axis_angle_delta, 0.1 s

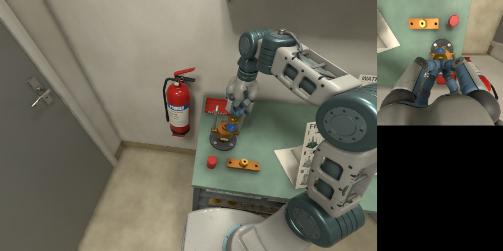R 493 53 1083, 1 -1 -100, 72 70 0, 3, tips 0 -9 157, 10 0 157, 0 13 158, -12 0 157. Base. Camera 16 173 1559, 62 8 -78, 13 -99 0

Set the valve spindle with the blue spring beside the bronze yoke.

position: -4.6 -1.0 -2.4; rotation: 0.13 0.98 0.14 0.3; gripper: 0.0; thumb: 0.0 2.3 -1.5; index: -3.4 0.0 -2.6; middle: 0.0 -3.6 -2.7; ring: 3.4 0.0 -2.6
base: 0.0 0.0 0.0
